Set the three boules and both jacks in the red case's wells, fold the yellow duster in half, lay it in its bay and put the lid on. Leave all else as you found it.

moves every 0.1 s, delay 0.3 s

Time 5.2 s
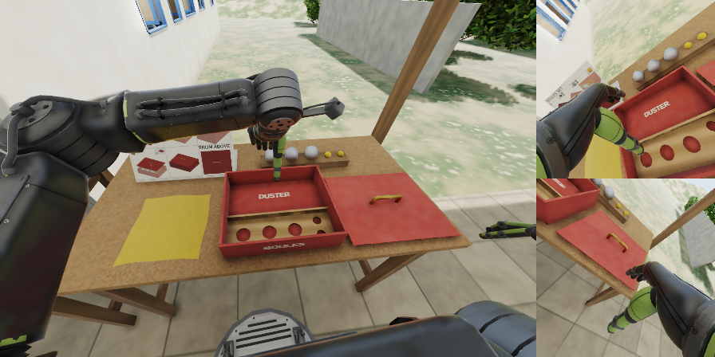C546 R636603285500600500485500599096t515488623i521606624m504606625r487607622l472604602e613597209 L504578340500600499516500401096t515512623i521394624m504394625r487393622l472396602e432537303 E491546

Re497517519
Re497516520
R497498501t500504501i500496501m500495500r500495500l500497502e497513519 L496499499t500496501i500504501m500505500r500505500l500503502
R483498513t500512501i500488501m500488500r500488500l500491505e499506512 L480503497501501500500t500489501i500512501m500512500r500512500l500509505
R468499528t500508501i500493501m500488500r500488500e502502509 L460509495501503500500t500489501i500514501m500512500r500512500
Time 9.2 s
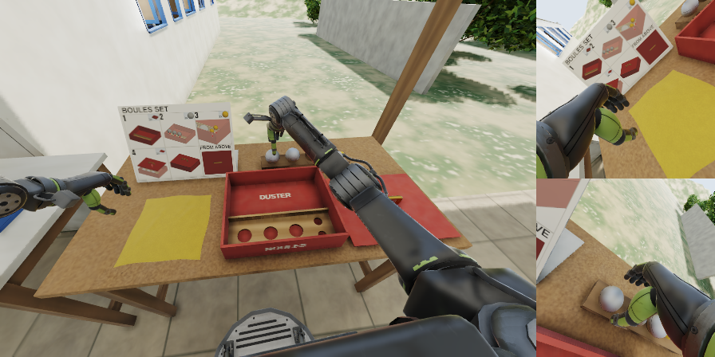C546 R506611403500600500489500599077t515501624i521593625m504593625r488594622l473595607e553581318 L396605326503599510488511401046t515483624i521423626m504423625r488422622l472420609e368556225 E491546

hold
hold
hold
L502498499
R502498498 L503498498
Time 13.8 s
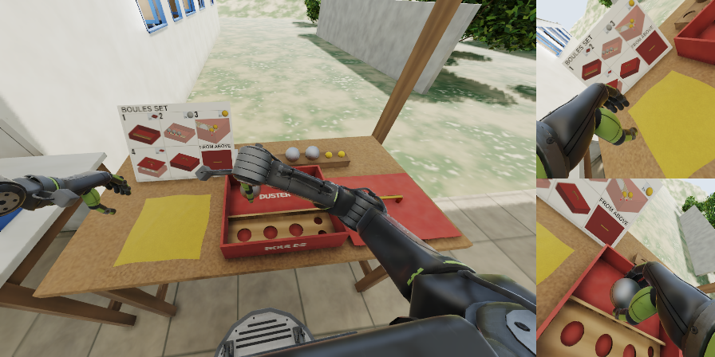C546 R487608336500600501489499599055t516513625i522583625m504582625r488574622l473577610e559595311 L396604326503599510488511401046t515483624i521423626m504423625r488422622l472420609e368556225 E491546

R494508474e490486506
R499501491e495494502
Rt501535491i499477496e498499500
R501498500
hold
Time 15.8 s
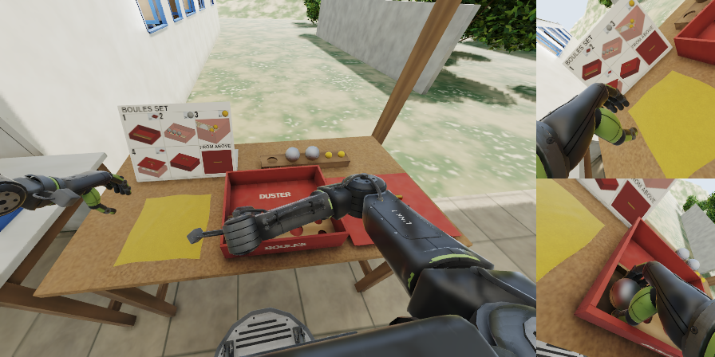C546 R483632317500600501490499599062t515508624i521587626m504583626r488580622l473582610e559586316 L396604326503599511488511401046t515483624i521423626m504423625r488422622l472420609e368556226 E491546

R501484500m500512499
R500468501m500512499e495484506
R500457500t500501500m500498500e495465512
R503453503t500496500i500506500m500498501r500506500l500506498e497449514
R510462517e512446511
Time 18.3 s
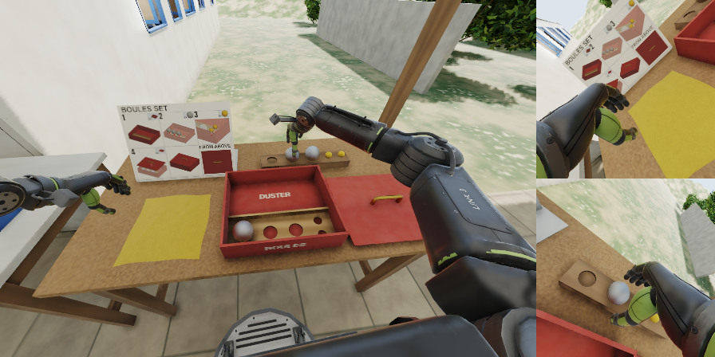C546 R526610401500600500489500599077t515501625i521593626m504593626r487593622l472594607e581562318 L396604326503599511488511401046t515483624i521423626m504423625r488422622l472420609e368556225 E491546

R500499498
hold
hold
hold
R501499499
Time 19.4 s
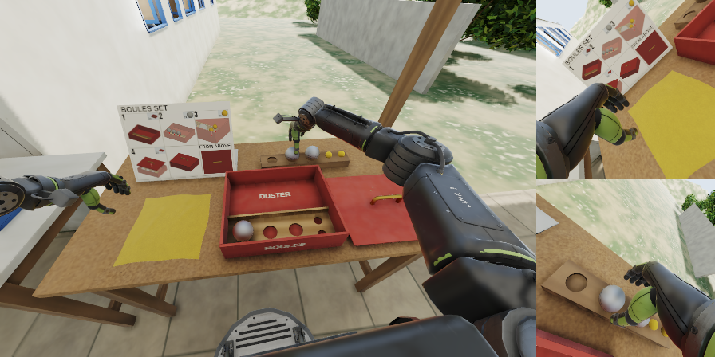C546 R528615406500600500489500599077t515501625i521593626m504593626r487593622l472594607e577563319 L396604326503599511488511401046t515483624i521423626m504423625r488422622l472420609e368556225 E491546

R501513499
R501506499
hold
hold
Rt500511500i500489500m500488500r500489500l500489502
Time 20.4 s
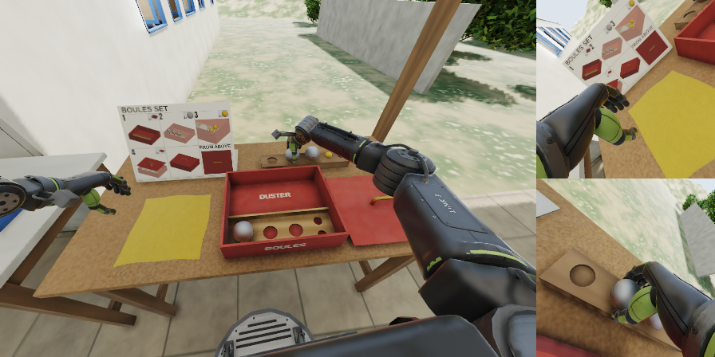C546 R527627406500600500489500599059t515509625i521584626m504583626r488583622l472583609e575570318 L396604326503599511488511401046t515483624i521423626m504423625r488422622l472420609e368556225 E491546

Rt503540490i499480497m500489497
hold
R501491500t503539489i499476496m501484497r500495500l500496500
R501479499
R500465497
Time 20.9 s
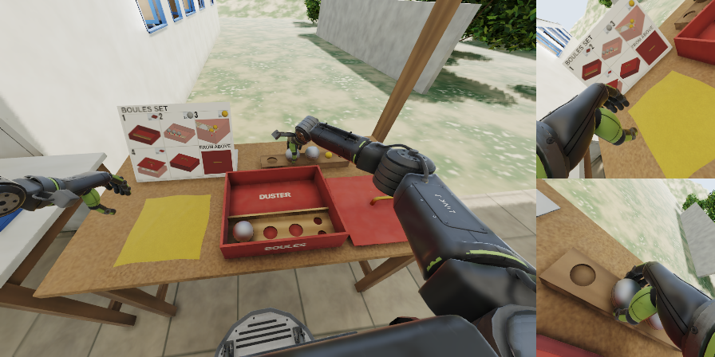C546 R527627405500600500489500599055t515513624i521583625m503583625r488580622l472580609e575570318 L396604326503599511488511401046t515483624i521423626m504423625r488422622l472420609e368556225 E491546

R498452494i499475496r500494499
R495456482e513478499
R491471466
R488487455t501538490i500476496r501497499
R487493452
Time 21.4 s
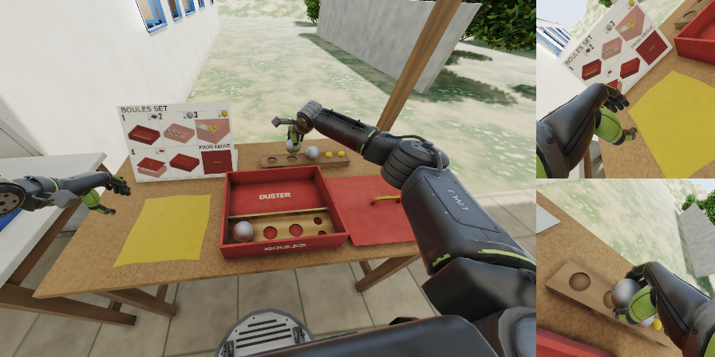C546 R526612403500600501489499599055t516513624i521583625m503583626r487576622l472577609e577565318 L396604325503599510488511401046t515483624i521423626m504423625r488422622l472420609e368556224 E491546

R487497451t501536490i499478496m501485497
R487498450t501535491m501486497e513500494
R486498450t501534492i499479497e509497496
R486498451t501533492i499480497
R486498451m500487497
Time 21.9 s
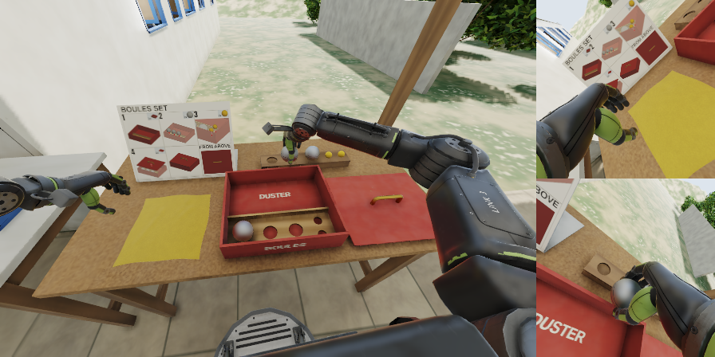C546 R520607379500600501489499599055t516513625i522582625m504583626r488575622l472577609e589561314 L396604326503599511488511401046t515483624i521423626m504423625r488422622l472420609e368556225 E491546

R486497451499500501500
R486498450
R486498450e492500504
R486499450e487500506
R486502451e482504507
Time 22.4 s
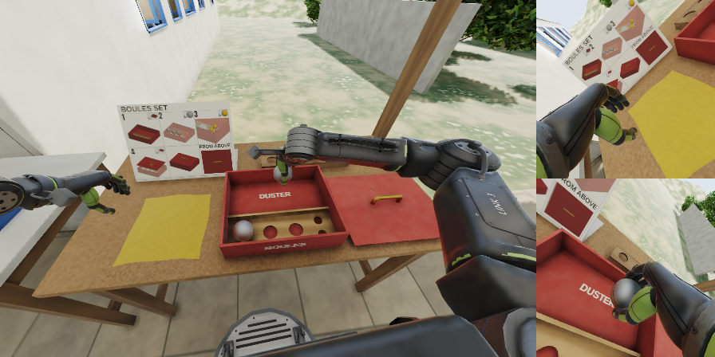C546 R512607352500600501489499599055t516512625i521582625m503582625r488575622l472577609e592560313 L396604326503599510488511401046t515483624i521423626m504423625r488422622l472420609e368556225 E491546

R486507451e478509508
R487511453e473511508
R491512464e479510507
R496504483t500534492 L501498499500500500500
hold
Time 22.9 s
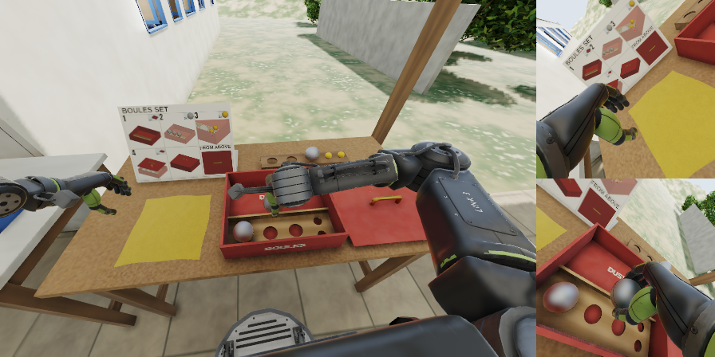C546 R505611326500600501489499599055t516512625i521582625m503582625r488575622l472577609e585564316 L396605326503599511488511401046t515483624i521423626m504423625r488422622l472420609e368556225 E491546

hold
hold
hold
hold
R500513497
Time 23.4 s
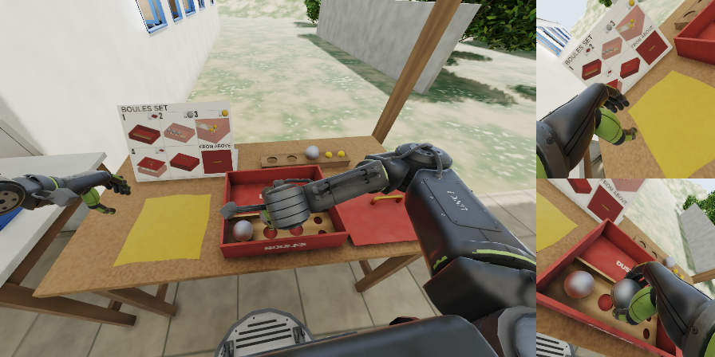C546 R503613319500600500489500599055t515512624i521582625m503582625r488575621l472577609e579566318 L396604326503599510488511401046t515483624i521423626m504423625r488422622l472420609e368556225 E491546

R501528496
R501532497
R501528499
R501522499e500510497
R502517498t500526495i499485498m501490498r500498500e499506498
R501509499t500509500i500495500m500496500r500499500
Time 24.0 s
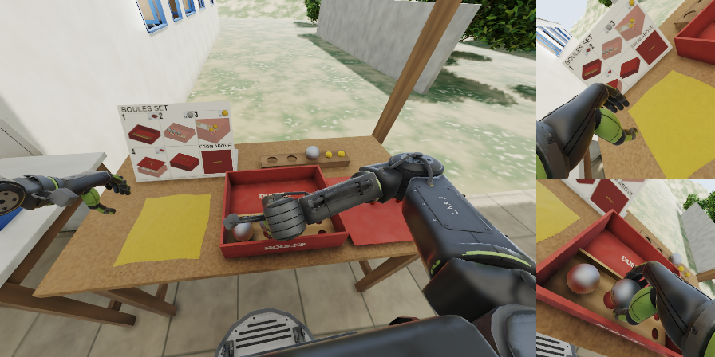C546 R503623318500600500489500599055t515512624i521582625m503582625r488575621l472577609e579572317 L396604326503599510488511401046t515483624i521423626m504423625r488422622l472420609e368556225 E491546

Rt500499500i500501500m500501500r500501500l500501500
Rt500498500i500503500m500503500r500503500l500504500
Rt500496500i500505500m500505500r500506500l500506500
Rt500493499i500507500m500507500r500511500l501508500
Rt500495500i500505500m500504500
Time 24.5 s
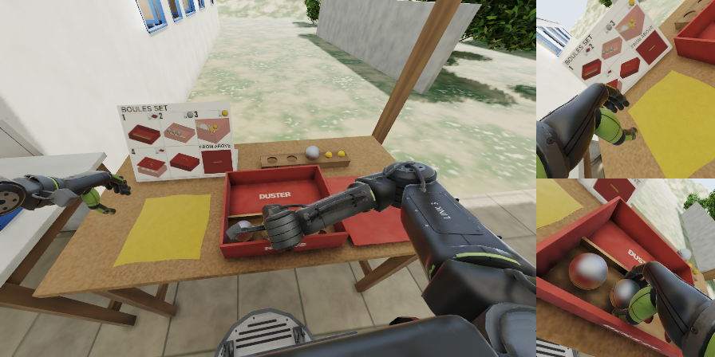C546 R503632318500600500490500599058t515510625i522583626m503583626r487576622l472577609e579576316 L396604326503599510488511401046t515483624i521423626m504423625r488422622l472420609e368556225 E491546

Ri499499500m500499500r500505500
R501497498t500500499i499500500m501500500l500503500
R501484498t500510499i500496500m501498499
R501468498t500518498i500492500m500496499
R502457501t499496500i500498500m500498500
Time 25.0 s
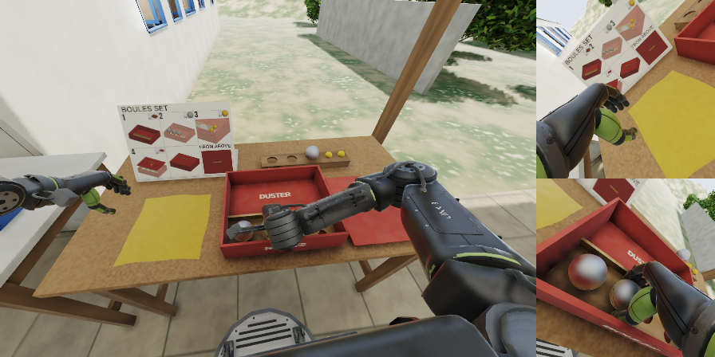C546 R503631319500600500490500599068t515507625i521590626m503589626r487587622l473586609e579576316 L396604326503599510488511401046t515483624i521423626m504423625r488422622l472420609e368556225 E491546

R504454505t500487501i500505500m500504501r500504500l500504499e503472504
R511464519t500483501i500509500m500507501r500506500l499506498
R519478533t500491500m500505500
R524490541
R525497543
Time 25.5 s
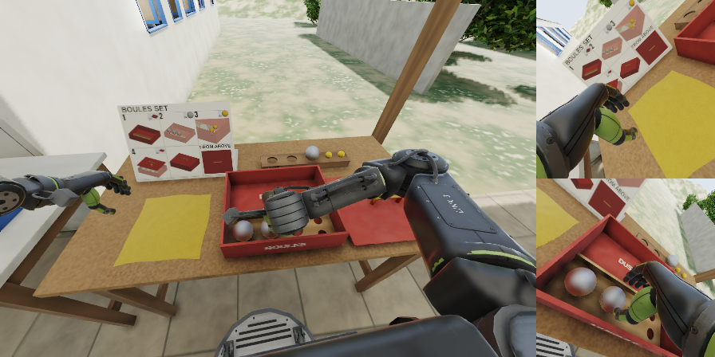C546 R504615319500600500489500599062t515510625i521587626m504588626r487588622l473589609e580567318 L396604326503599510488511401046t515483624i521423626m504423625r488422622l472420609e368556225 E491546

R525500544
R525500544
R525500543e515494491
R526500543
R526499544
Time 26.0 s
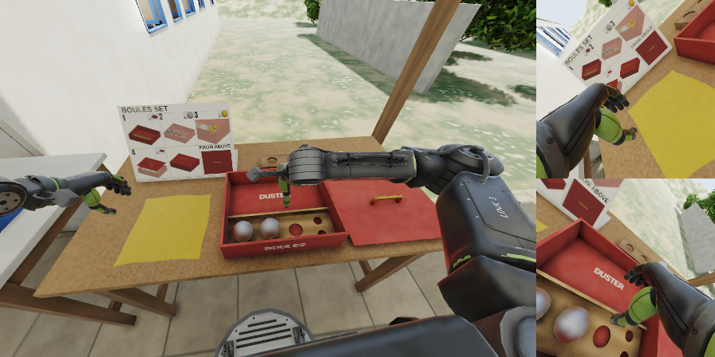C546 R515609341500600500489500599077t515501625i521593626m504592626r487593622l472595607e595562311 L396604326503599510488511401046t515483624i521423626m504423625r488422622l472420609e368556225 E491546

R525500544
R525500543
R525500543
R525500543
R525499543
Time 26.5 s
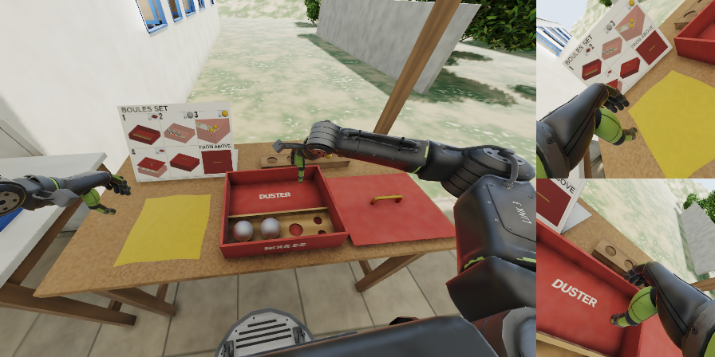C546 R528609366500600499489500599077t515501625i521593626m504592626r487593622l472595607e601561308 L396604326503599510488511401046t515483624i521423626m504423625r488422622l472420609e368556225 E491546

R524499543501500499500e487497509
R524500543 Le499499501
R524499543
R523499540
R514501524 L501500499
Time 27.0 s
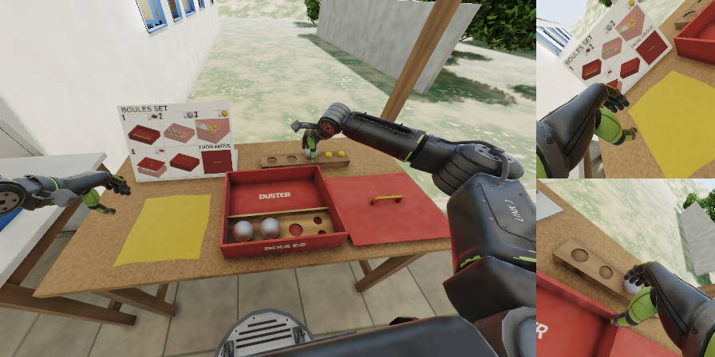C546 R541610391500600499489501599077t515501625i521593626m504592626r487593622l472595607e597560310 L396604326503599510488511401046t515483624i521423626m504423625r488422622l472420609e368556225 E491546

hold
hold
hold
R500499499
hold
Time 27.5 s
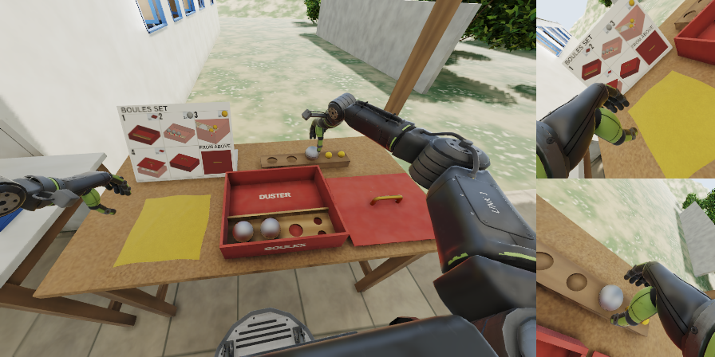C546 R550610407500600500489500599077t515501625i521593626m504593626r487593622l472595607e589561314 L396604326503599510488511401046t515483624i521423626m504423625r488422622l472420609e368556225 E491546

R500502500
R499514501
R498527502
R499527502
R500521500
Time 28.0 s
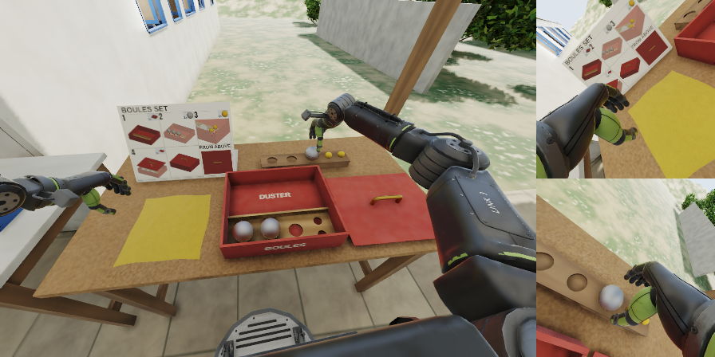C546 R550611407500600500489500599077t515501625i521593626m504593626r487593622l472595607e589561315 L396604326503599510488511401046t515483624i521423626m504423625r488422622l472420609e368556225 E491546

R500518499
R501517499
R501510499
hold
hold
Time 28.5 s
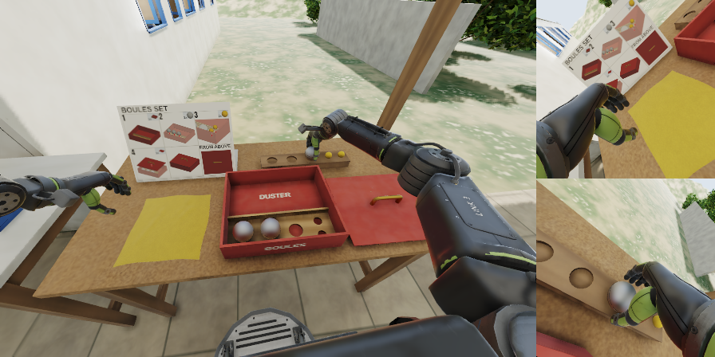C546 R549624408500600500489500599077t515501625i521593626m504593626r487593622l472595607e586567315 L396604326503599510488511401046t515483624i521423626m504423625r488422622l472420609e368556225 E491546

Rt500505500i500495500m500494500r500495500l501495502
R501499499t500511500i500489500m500488500r500489500l501489502
Rt500511500i500489500m500488500r500488500l500488501
Rt500510500i500489500m500489500r500488500l500489500
Rt500505500i500498500m500499500r500496500l500498500
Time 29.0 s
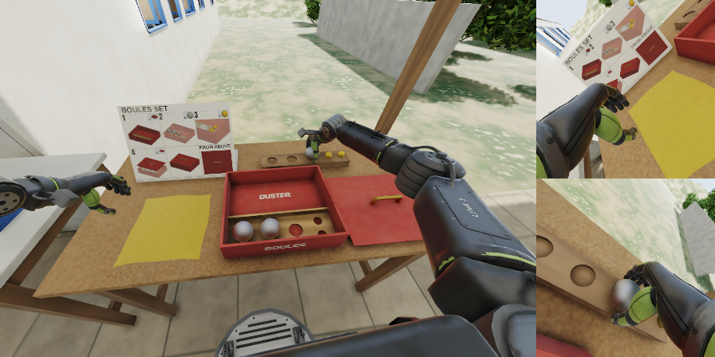C546 R549627408500600500489500599070t515504625i521589626m504589626r487590622l472591608e585569315 L396604326503599510488511401046t515483624i521423626m504423625r488422622l472420609e368556225 E491546

Rt501521497i500492499m500496498
Rt503536493i499484498m500492498
Rt503539491i499480497m500488497
R501496499t503540490i499476496m501484497r500498500l500497500
R500486500t503539489r500496500l500495500
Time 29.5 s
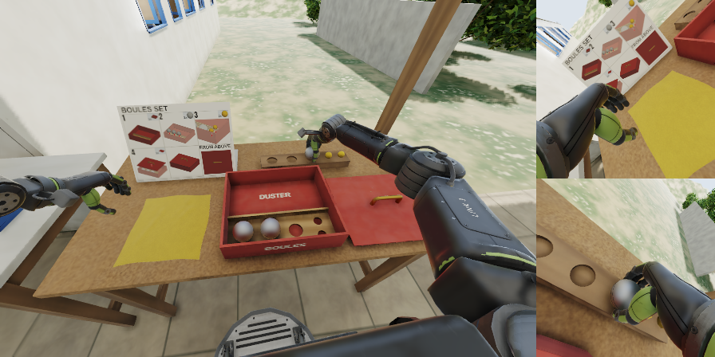C546 R549627408500600500489500599057t515511624i521583626m504583625r487579622l473581609e585569315 L396604326503599510488511401046t515483624i521423626m504423625r488422622l472420609e368556225 E491546

R500473499
R499458495
R498451489500501500500t502539489i499475495m501483496r501494499
R493462474500502500500e519481493
R488479459e526489487
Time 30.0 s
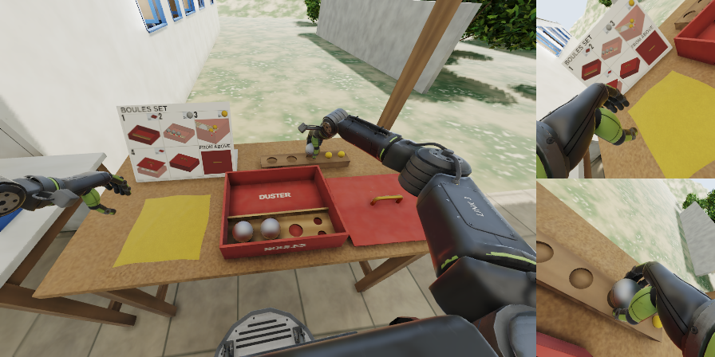C546 R549620407500600500489500599055t516513625i521583626m504583626r487576622l473577609e586567314 L396604326503599510488510401046t515483624i521423626m504423625r488422622l472420609e368556224 E491546

R486492452499502500500t502539489i499477496m501484497r500496499e525494486
R486496452499502501500t501538490m500485497r500497499
R486499450498502501500
R485496451499503501500t501536491i499479497m501486497
R485498451499503500500
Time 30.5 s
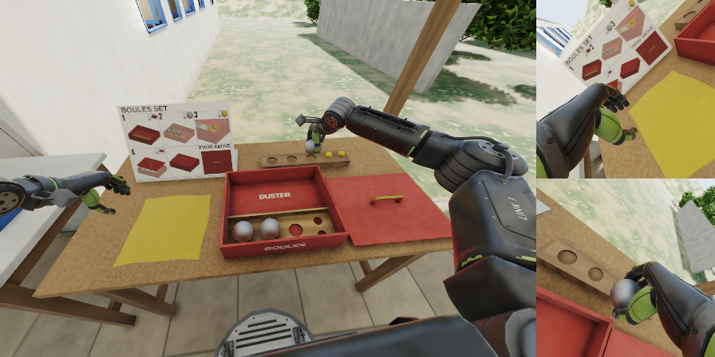C546 R544607389500600500493500600055t516512625i521582625m504582626r487575622l473576609e598558309 L396604326503599510488511401046t515483624i521423626m504423625r488422622l472420609e368555225 E491546

R486499451498502500500t501535491
R486498451498502500500e506499495
R485498450499502500500e502498498
R485498451499502500500e501499500
R486499451498502500500e496502503
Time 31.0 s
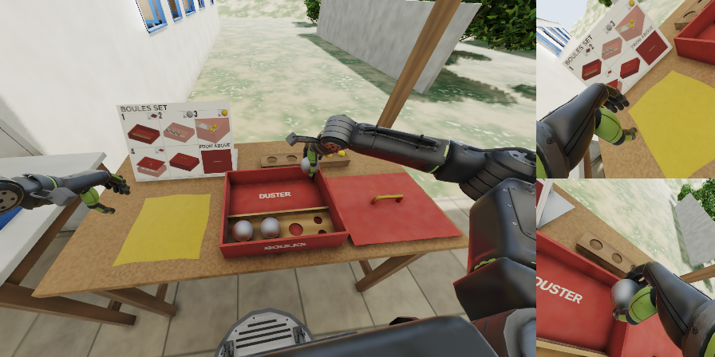C546 R536607363500600499497501600055t516512625i521582625m504582626r487575621l473576609e606559304 L396604326503599510488511401046t515483624i521423626m504423625r488422622l472420609e368556225 E491546

R486499451499502500500e494501505
R485503451499502500500e488503509
R486510452498502500500e485508511
R488514457e482512511
R492508474499501500500e488508508
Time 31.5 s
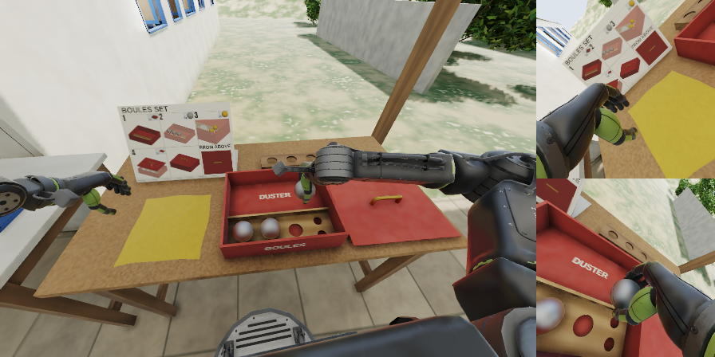C546 R528609336500600498501502600056t516512625i521582625m504582626r487575621l473576609e606560304 L396605326503599510488511401046t515483624i521423626m504423625r488422622l472420609e368556225 E491546

R497502490t500535491r501497500e494502504
Re500500501
hold
hold
R501513499
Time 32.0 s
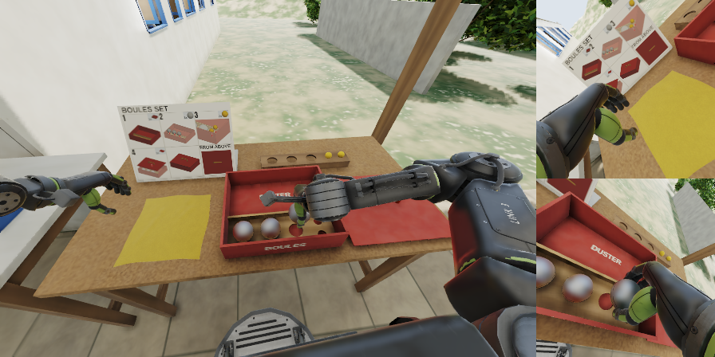C546 R524613321500600497504503600056t515512624i521582625m504582626r487575622l473576609e600564308 L396604326503599510488511401046t515483624i521423626m504423625r488422622l472420609e368556225 E491546

R501528498
R501533498e499515498
R501529499
R501523499
R501518498t500527495i499485498m500490498r500498500
